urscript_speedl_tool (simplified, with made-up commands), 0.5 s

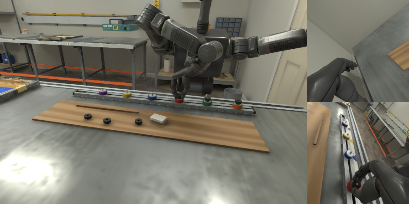R 118 292 703, -1 100 0, -70 -1 71, 17, tips 13 30 124, 24 59 125, 6 64 125, -10 42 56, -22 42 51. L 564 4 581, -1 100 0, 20 0 98, 96, tips 15 12 123, 21 -106 124, 4 -106 125, -13 -107 122, -28 -104 102. Base. Camera 337, 1 42 91, 100 -2 0

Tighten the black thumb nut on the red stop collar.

right: speedl(in_tool([-0.005, -0.003, 0.000, 0.01, -0.01, -0.11]), a=5)
right: rq_move(208)
right: set_thumb([-0.017, -0.055, 0.020])
right: set_index([0.006, 0.028, 0.010])
right: set_middle([0.001, 0.035, 0.015])
right: set_ring([0.000, 0.000, 0.000])
right: set_little([0.000, 0.000, 0.000])
left: speedl(in_tool([0.000, 0.000, 0.000, 0.00, 0.00, 0.00]), a=5)
left: rq_move(0)
left: set_thumb([0.000, 0.000, 0.000])
left: set_index([0.000, 0.000, 0.000])
left: set_middle([0.000, 0.000, 0.000])
left: set_ring([0.000, 0.000, 0.000])
left: set_little([0.000, 0.000, 0.000])
set_base([0.000, 0.000, 0.000])
